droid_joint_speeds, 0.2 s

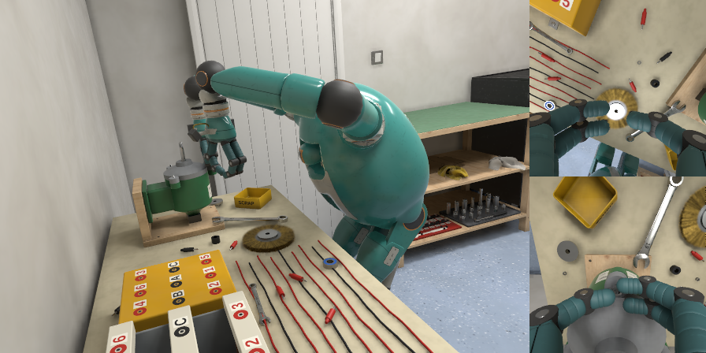R joints 138 42 -86 87 114 -89 -20, 491 5 985, 0 -1 -100, -6 100 -1, 4, tips 0 -11 128, 12 7 130, -12 13 129. L joints 123 83 -71 102 -71 103 -16, 488 277 1019, 0 0 -100, 42 -91 0, 17, tips 0 18 130, 12 -17 131, -12 -16 131. Torso joints 377. Base. Camera 630 1170 1282, -25 -92 -29, -95 29 -12

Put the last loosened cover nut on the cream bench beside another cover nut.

[-0.03, -0.01, 0.06, -0.02, -0.02, -0.05, -0.34, 1.00, 0.000, 0.000, 0.000, 0.000, -0.006, -0.003, 0.000, 0.000, 0.000, 0.00, 0.01, 0.00, 0.00, 0.00, 0.00, 0.00, 0.87, 0.000, 0.000, 0.000, 0.000, 0.000, 0.000, 0.000, 0.000, 0.000, 0.000, 0.000, 0.000, 0.00]
